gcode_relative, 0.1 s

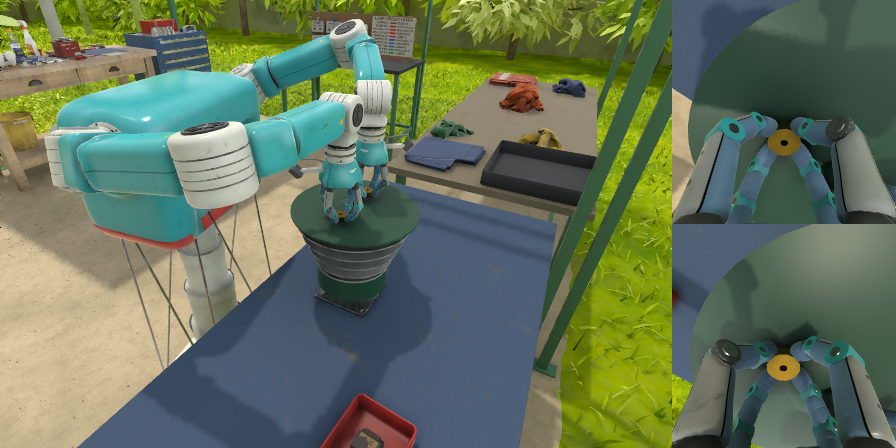R 429 -55 266, 2 -1 -100, 29 96 0, 21, tips 0 -17 122, 17 0 121, 0 17 122, -18 0 122. L 456 70 267, 0 1 -100, 96 -28 0, 20, tips 0 17 122, 17 0 122, 0 -17 123, -17 0 122. Base. Camera 629 -704 679, -26 80 -54, 95 31 1

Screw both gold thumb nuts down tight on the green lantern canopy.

T1 G91 G1 X0.1 Y-0.7 Z0.1 A0.5 B0.0 C-11.2 S6.6
T1 M100 (index) 1.0 0.0 1.0
T1 M100 (ring) -1.0 0.0 0.0
T2 G91 G1 X-0.1 Y0.3 Z-0.1 A-0.1 B0.0 C-10.7 S5.7
